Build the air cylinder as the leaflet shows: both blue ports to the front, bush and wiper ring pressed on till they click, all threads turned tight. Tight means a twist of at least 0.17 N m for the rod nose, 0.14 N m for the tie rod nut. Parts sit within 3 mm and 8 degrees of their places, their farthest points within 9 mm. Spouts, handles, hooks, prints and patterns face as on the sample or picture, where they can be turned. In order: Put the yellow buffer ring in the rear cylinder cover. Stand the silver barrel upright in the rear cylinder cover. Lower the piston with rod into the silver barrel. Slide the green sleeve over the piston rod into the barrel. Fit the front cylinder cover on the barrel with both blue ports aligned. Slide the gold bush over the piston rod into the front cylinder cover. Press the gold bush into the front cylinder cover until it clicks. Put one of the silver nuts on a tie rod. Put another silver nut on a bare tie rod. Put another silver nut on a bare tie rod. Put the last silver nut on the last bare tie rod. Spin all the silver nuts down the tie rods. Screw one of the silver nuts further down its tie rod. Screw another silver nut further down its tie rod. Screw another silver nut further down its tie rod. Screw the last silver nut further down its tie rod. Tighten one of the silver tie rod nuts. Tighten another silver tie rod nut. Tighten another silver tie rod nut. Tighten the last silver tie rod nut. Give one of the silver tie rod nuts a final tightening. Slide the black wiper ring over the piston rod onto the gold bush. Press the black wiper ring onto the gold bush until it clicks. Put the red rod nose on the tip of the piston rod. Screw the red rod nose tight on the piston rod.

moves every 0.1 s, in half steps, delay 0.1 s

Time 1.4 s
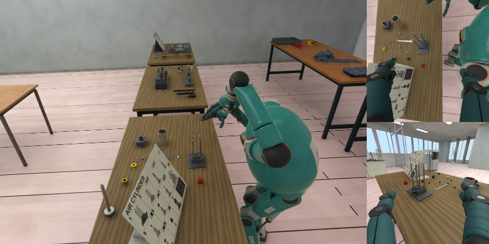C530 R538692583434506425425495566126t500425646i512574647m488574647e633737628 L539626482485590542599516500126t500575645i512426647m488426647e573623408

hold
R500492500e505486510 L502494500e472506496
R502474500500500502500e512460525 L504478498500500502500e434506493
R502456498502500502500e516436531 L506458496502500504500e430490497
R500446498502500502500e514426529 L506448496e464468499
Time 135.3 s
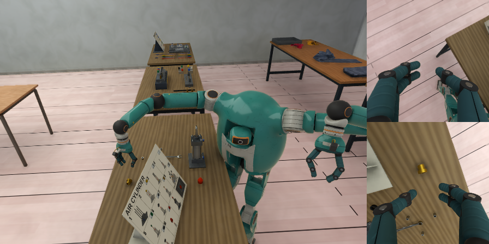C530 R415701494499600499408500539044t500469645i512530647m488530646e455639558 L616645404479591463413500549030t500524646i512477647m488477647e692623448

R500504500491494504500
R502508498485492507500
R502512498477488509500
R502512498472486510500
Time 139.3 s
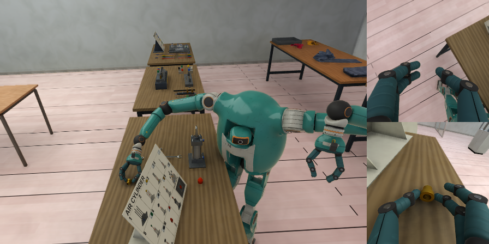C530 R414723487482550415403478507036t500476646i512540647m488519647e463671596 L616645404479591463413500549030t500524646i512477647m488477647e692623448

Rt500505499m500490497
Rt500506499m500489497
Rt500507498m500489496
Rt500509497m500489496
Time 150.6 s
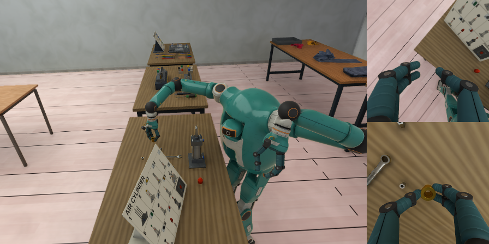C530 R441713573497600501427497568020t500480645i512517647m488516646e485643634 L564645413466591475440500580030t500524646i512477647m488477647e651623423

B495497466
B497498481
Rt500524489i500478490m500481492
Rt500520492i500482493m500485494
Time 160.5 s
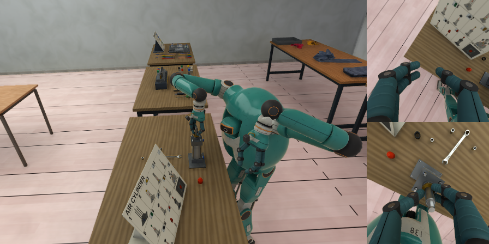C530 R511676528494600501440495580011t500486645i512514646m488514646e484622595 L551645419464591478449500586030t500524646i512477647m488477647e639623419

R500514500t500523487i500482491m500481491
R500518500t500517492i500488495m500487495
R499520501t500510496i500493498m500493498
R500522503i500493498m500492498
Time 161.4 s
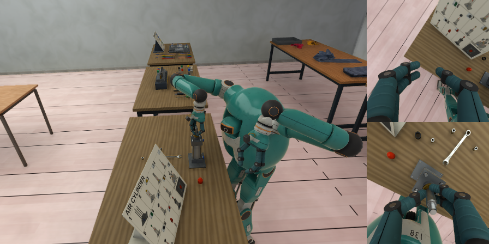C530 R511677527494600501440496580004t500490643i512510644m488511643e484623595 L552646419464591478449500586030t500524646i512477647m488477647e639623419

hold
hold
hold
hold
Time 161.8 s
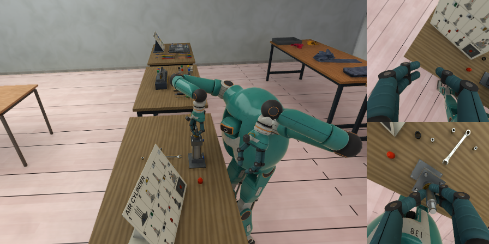C530 R511677527494600501440495580004t500490644i512510645m488511645e484623595 L551645419464591478449500586030t500524646i512477647m488477647e639623419

R500502503t500513493i500491496m500490496
R500498503t500505498i500496499m500496499
R500484503t500499500i500501500m500501500
R499464501t500498500i500502500m500502500
R499438499t500498500i500503500m500503500
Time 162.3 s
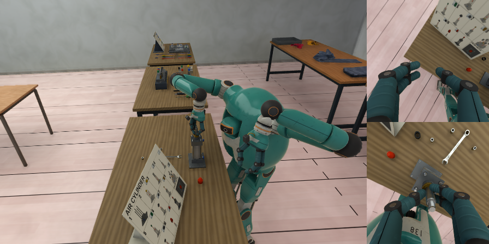C530 R511675528494600501440495580007t500487644i512512646m488512645e484622595 L551646419464591478449500586030t500524646i512477647m488477647e639623419

R499420499500502500500t500497500i500503500m500503500
R499418499501504499500i500503500m500503500
R499426499501506499500t500497500i500503500
R493450495500510500500t500497501i500504501m500503501
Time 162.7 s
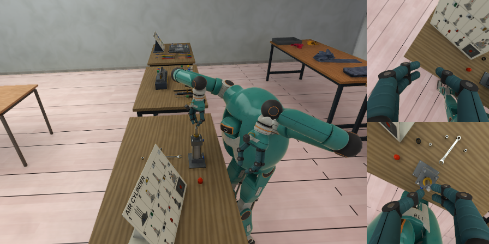C530 R511656528495600502442496581014t500484644i512515645m488516645e487612595 L551645419464591478449500586030t500524646i512477647m488477647e639623419

R485476492500512500500t500497501m500503501
R471504483499518501500t500497501i500503501
R457524477493524504500
R445542469480530510500
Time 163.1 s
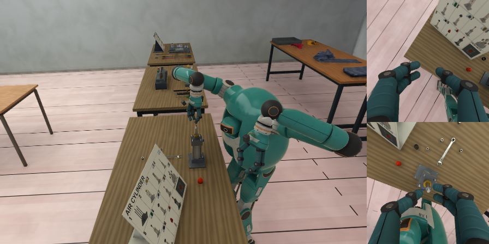C530 R507654525494600501451496587020t500481645i512518646m488518646e488611594 L551646419464591478449500586030t500524646i512477647m488477647e639623419

R437554466469536517500t500499500e490524525
R437562466468538518500 L500500500
R439568466470536514500
R446578468478536506500
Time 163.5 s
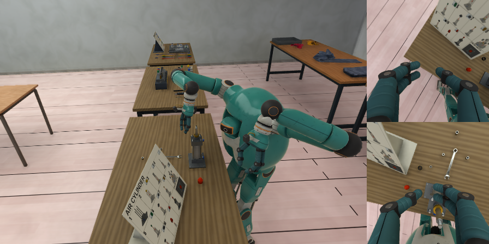C530 R493666517481597484476511597021t500480645i512519647m488518646e486617598 L551645419464591478449500586030t500524646i512477647m488477647e639623419

R452586474486538496500
R460592477498536486500
R467596481511534476500
R475598485520534471500
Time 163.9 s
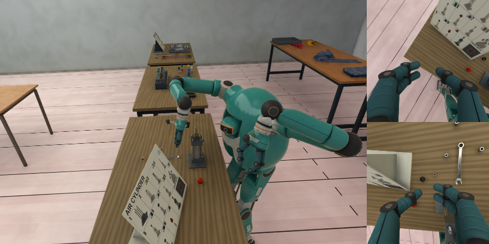C530 R483686511482597484505517598021t500480645i512519647m488518646e483628596 L551646419464591478449500586030t500524646i512477647m488477647e639623419

R482600489523534471500
R489596494515532478500
R494586497508530488500
R500564500502522496500
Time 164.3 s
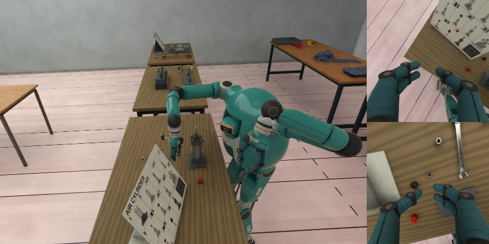C530 R479709510500600501534499594022t500480645i512519647m488518646e482643584 L551646419464591478449500586030t500524646i512477647m488477647e639623419

R501542501500514500500
R500520500
hold
hold
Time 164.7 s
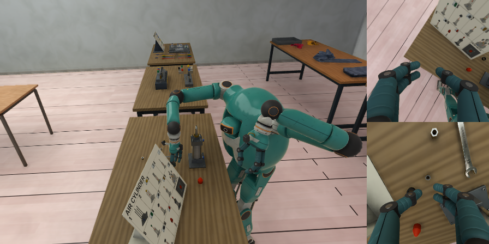C530 R479715510501600501539499592022t500480645i512519647m488518646e483646584 L551646419464591478449500586030t500524646i512477647m488477647e639623419

hold
R496504501499506501500
R491508502499514501500
R487514506500520500500
R484518506500526500500
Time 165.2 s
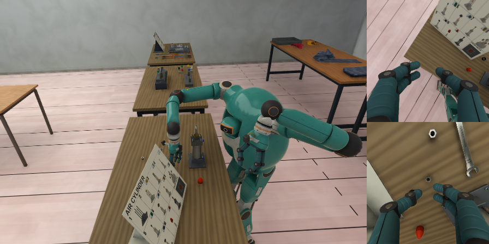C530 R478716510500600500546500589022t500480645i512519647m488518646e483647584 L551646419464591478449500586030t500524646i512477647m488477647e639623419

R484524506499526501500
R486526505499520501500
R488528505500512500500
R494528503
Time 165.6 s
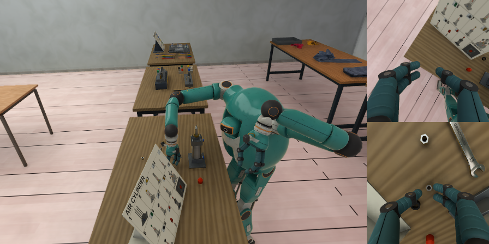C530 R475721511500600500560500580022t500480645i512519647m488518646e482649585 L551646419464591478449500586030t500524646i512477647m488477647e639623419

R497518500
hold
hold
hold
R501502501t500505500i500495500m500496500
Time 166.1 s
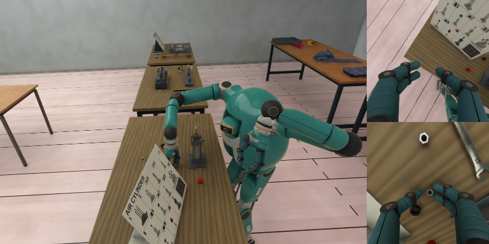C530 R474724511500600500561500580022t500480645i512519647m488518646e483652585 L551646419464591478449500586030t500524646i512477647m488477647e639623419

R501504501
Rt500505500i500495500
R500502500t500505500i500495500m500496500
Rt500505500i500495500m500496500
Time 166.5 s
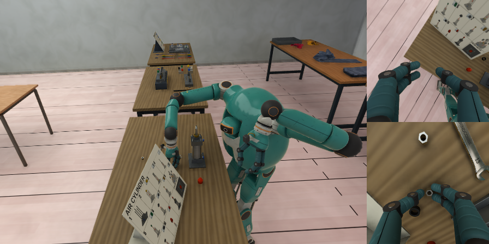C530 R474725512500600500561500580012t500485645i512514647m488515646e483652585 L551646419464591478449500586030t500524646i512477647m488477647e639623419

Rt500505500i500495500
Rt500501500i500495500m500496500
Rt500502499i500498499m500499500
Rt500505498i500496498m500497499
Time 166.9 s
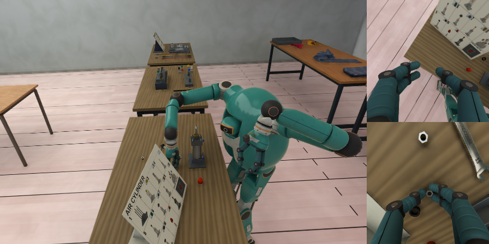C530 R474725512500600500561500580006t500488646i512510647m488512647e483652585 L551646419464591478449500586030t500524646i512477647m488477647e639623419

Rt500509496i500495497m500495498
Rt500509496m500494497
R500496500
R503478503t500504498i500498499m500495498
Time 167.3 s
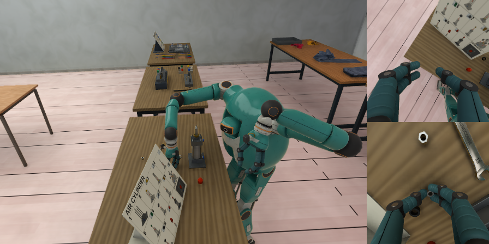C530 R474725512500600500561500580002t500491644i512508646m488511646e483652585 L551646419464591478449500586030t500524646i512477647m488477647e639623419

R507456510499498501500t500504499e496468517
R516434523497490503500e494454535
R525418537494480505500e493448555
R532412544487476515500
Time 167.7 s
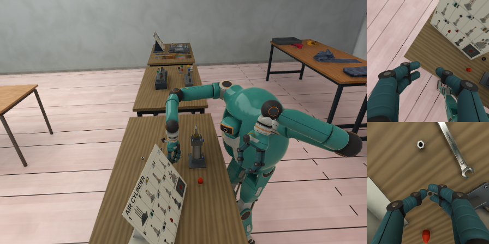C530 R477713515498600498556503583002t500491645i512508646m488511646e482646589 L551646419464591478449500586030t500524646i512477647m488477647e639623419

R532410547480476526500t500505498i500497499
R533410546486474521500t500506497i500496499m500494498
R536410543497472508500t500505498m500495498
R541412539513470494500t500506498m500494498
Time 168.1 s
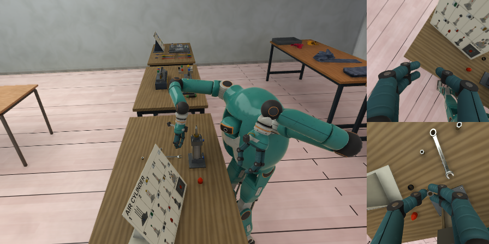C530 R485691526485598485535519592002t500491645i512508646m488511646e483631609 L551646419464591478449500586030t500524646i512477647m488477647e639623419

R546420536524468481500t500506497i500495498
R557434527524474479500
R566452519518480484500t500507497m500493497
R565472509510484491500
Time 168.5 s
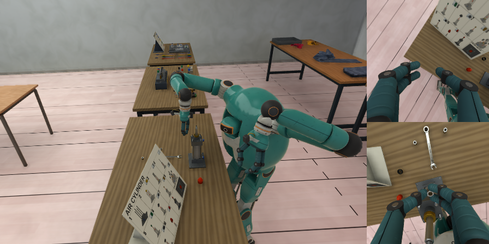C530 R495677532497600497519504598001t500491645i512508646m488511646e484624609 L551646419464591478449500586030t500524646i512477647m488477647e639623419

R554492503504488496500e504484486
R531500499t500504498i500497499m500495498e502490490
hold
R500502500
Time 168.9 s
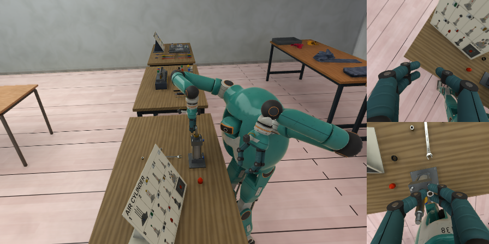C530 R505675533500600500511500599002t500491645i512508646m488511646e485620605 L551646419464591478449500586030t500524646i512477647m488477647e639623419

hold
hold
R499504499
R499508499
R499512499
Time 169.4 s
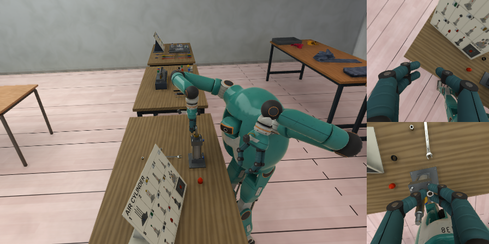C530 R505675533500600500512500599002t500491645i512508646m488510646e485621605 L551646419464591478449500586030t500524646i512477647m488477647e639623419

R500512500
R500512500
R501512499
R501512499
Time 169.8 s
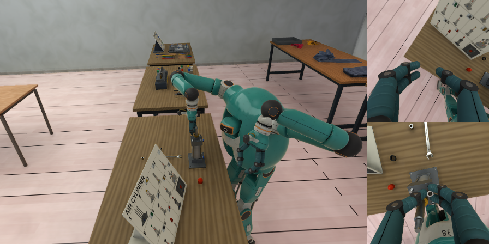C530 R504678533500600500512500599002t500491645i512508646m488510646e484622605 L551646419464591478449500586030t500524646i512477647m488477647e639623419

R500512500
R500512500
R500510500
R500510500
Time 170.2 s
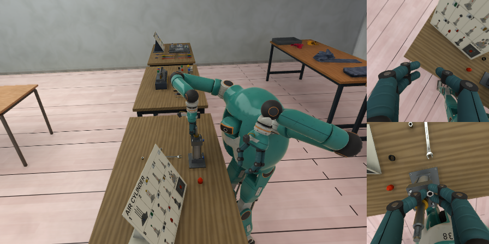C530 R504681533500600500512500599002t500491645i512508646m488510646e484624605 L551646419464591478449500586030t500524646i512477647m488477647e639623419

R500512500
R500512500
R503512500t500505498
R501512501500510500500t500506498i500496499m500494498
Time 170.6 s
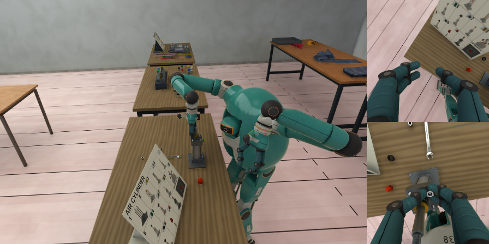C530 R504683533500600500512500599001t500491644i512508646m488510645e483625605 L551646419464591478449500586030t500524646i512477647m488477647e639623419

R500500500500500500500
R500496500t500507498i500495499
Rt500507497i500495498
hold
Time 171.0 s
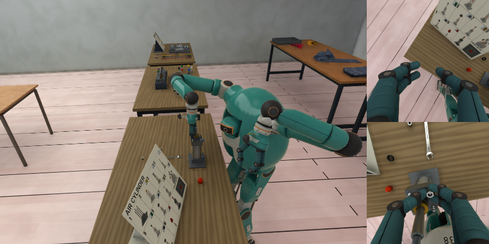C530 R504683533500600500512500599001t500491645i512508646m488509645e483625605 L551646419464591478449500586030t500524646i512477647m488477647e639623419

hold
hold
R500500500500514500500
R500500500500528500500
R499500501500534500500
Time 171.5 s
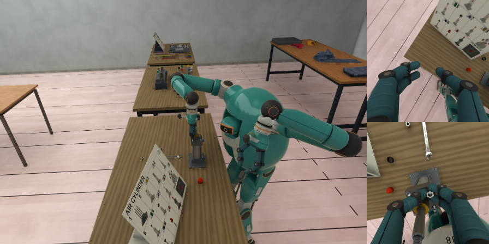C530 R504683533500600500519500598001t500491645i512508646m488510645e483625605 L551646419464591478449500586030t500524646i512477647m488477647e639623419

R499500501500532500500
R500500500500520500500
hold
hold
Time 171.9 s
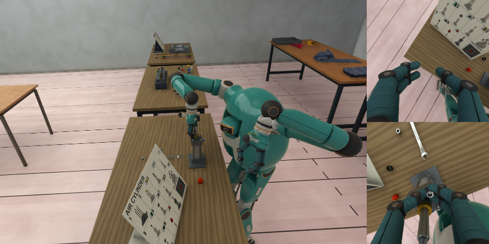C530 R504683533500600500537500593001t500491645i512508646m488510645e484624605 L551646419464591478449500586030t500524646i512477647m488477647e639623419

Rt500505498i500496499m500496499
R500498500t500502499i500499499m500499499
Rt500499500i500501500m500501500
Rt500498500i500502500m500502500
Rt500497500i500503500m500503500
R500496500t500496500i500504500m500504500
R500478500t500493500i500509500m500508500
R500460500t500494500i500509500
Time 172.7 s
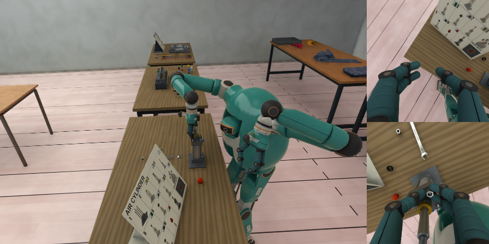C530 R504682533500600500537500593009t500487645i512512646m488514646e484624605 L551646419464591478449500586030t500524646i512477647m488477647e639623419

R497454500500508500500i500506500m500503501
R490462498500516500500t500498500i500501500
R471484491499518501500
R451510488497518503500
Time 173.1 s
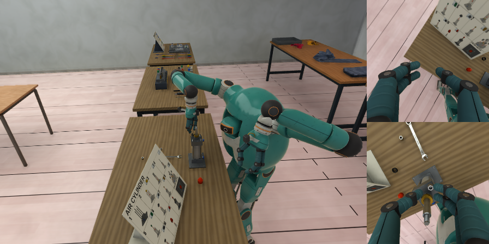C530 R503673532500600500543501590020t500481645i512519646m488519647e485620605 L551646419464591478449500586030t500524646i512477647m488477647e639623419

R440528487488530511500
R433536485476542519500
R424544482473546521500e498518531
R417552480475546517500
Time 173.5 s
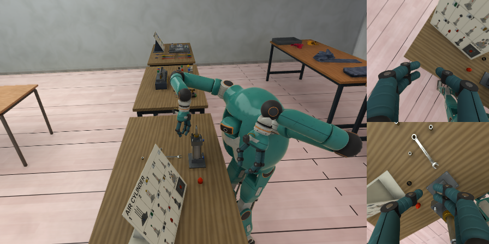C530 R488680529489599490564515575020t500481645i512518646m488518647e484623609 L551646419464591478449500586030t500524646i512477647m488477647e639623419

R412558477484550506500
R413560479493550493500
R420560478505550482500
R432560481513548475500
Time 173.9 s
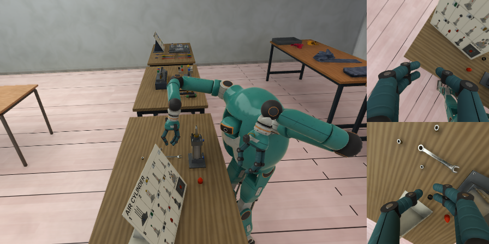C530 R469693524484598487587520545020t500481645i512518646m488518647e483630608 L551646419464591478449500586030t500524646i512477647m488477647e639623419

R440570484515540475500
R447582486514532479500
R464576490506524489500
R483558496501520499500
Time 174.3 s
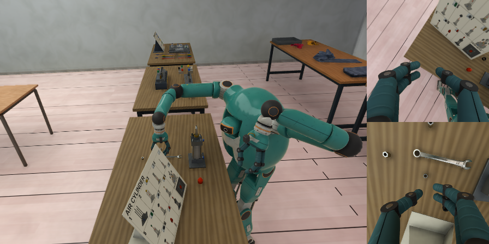C530 R457711521501600500598499518020t500481645i512518646m488518647e482643591 L551646419464591478449500586030t500524646i512477647m488477647e639623419

R494528500
R497508500499504501500
hold
R500500500500500500500
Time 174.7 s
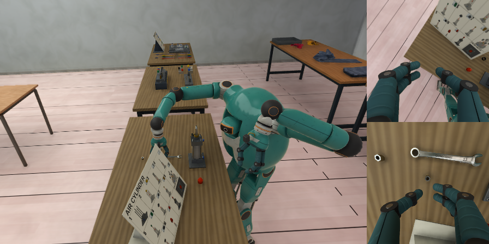C530 R456714521500600499599500512020t500481645i512518646m488518647e482645591 L551646419464591478449500586030t500524646i512477647m488477647e639623419

R501502501t500499500i500501500m500501500
R498510510
R494522517
R495532518t500499500
R496538517
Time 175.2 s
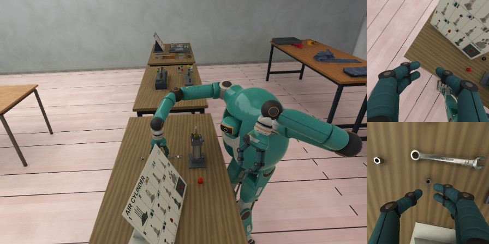C530 R455718523500600500599500512021t500480645i512519646m488519647e481647593 L551646419464591478449500586030t500524646i512477647m488477647e639623419

R497532511
R500524506
R500512500
hold
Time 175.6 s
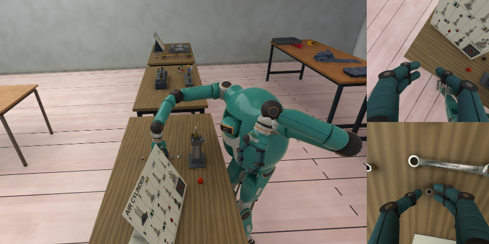C530 R455724525500600500599500512022t500480645i512519646m488519647e481649594 L551646419464591478449500586030t500524646i512477647m488477647e639623419

hold
R500500500501498499500
hold
R500500500
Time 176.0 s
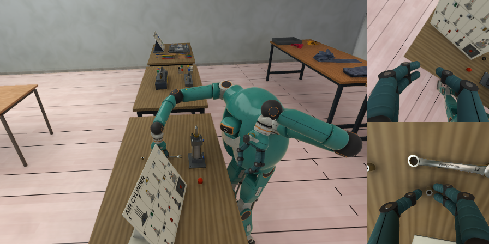C530 R455724525501600500599499513022t500480645i512519646m488519647e482650593 L551646419464591478449500586030t500524646i512477647m488477647e639623419

Rt500504500i500496500m500495500
R500502500i500495500
R499504499t500504500m500495500
Rt500504500i500495500m500494500
